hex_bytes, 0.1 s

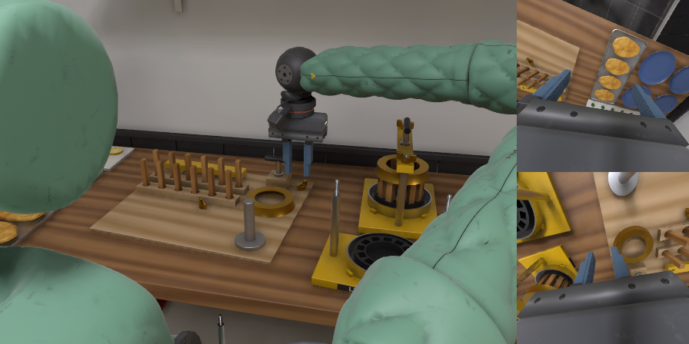R 72 445 941, 0 100 -1, -94 1 33, 30. L -493 266 937, 0 100 0, -99 0 15, 110. Camera 582, -1 43 90, 100 2 0

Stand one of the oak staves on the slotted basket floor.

7C693F7EB8008007FFBAA8018028008008007FF000
